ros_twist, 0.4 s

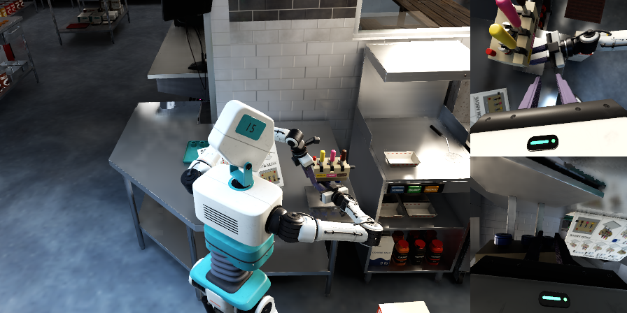R 606 -75 102, 51 84 -19, -86 52 0, 30. L 461 -104 236, 32 -20 -93, -54 -84 0, 40. Base. Camera -924 -775 1397, 64 52 -56, 61 -79 -4

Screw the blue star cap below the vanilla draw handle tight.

right_twist: {linear: {x: -0.001, y: 0.001, z: 0.001}, angular: {x: 0.01, y: -0.01, z: 0.00}}
right_gripper: {position: 0.045}
left_twist: {linear: {x: 0.000, y: 0.000, z: 0.000}, angular: {x: 0.00, y: 0.00, z: 0.00}}
left_gripper: {position: 0.040}
cmd_vel: {linear: {x: 0.000, y: 0.000}, angular: {z: 0.000}}
